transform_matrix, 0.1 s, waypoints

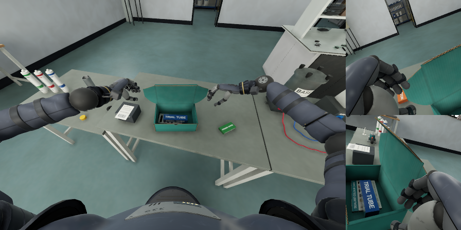R 572 -217 200, -12 46 -88, 63 72 30, 28, tips 15 25 124, 21 68 125, 4 68 125, -13 68 122, -28 70 109. L 544 174 273, 35 -39 -85, -91 10 -41, 26, tips 15 -26 124, 21 -68 125, 4 -68 125, -12 -68 122, -27 -70 109. Base. Head 0 52. Camera 125 0 642, 62 0 -78, 0 -100 0
right matrix: -0.770 0.628 -0.116 0.572 0.518 0.720 0.462 -0.217 0.373 0.295 -0.879 0.200; gripper: 0.028; thumb: 0.015 0.025 0.124; index: 0.021 0.068 0.125; middle: 0.004 0.068 0.125; ring: -0.013 0.068 0.122; little: -0.028 0.070 0.109
left matrix: -0.244 -0.906 0.345 0.544 -0.916 0.099 -0.389 0.174 0.318 -0.411 -0.854 0.273; gripper: 0.026; thumb: 0.015 -0.026 0.124; index: 0.021 -0.068 0.125; middle: 0.004 -0.068 0.125; ring: -0.012 -0.068 0.122; little: -0.027 -0.070 0.109
base: 0.000 0.000 0.000
head: 0.000 0.899

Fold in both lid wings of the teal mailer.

right matrix: -0.712 0.692 -0.115 0.574 0.561 0.660 0.499 -0.223 0.422 0.291 -0.859 0.208; index: 0.021 0.068 0.126; middle: 0.004 0.069 0.126; little: -0.027 0.070 0.109
left matrix: -0.220 -0.935 0.278 0.549 -0.891 0.077 -0.447 0.186 0.397 -0.346 -0.850 0.269; thumb: 0.015 -0.027 0.124; middle: 0.004 -0.067 0.125; little: -0.027 -0.069 0.109
head: 0.001 0.896
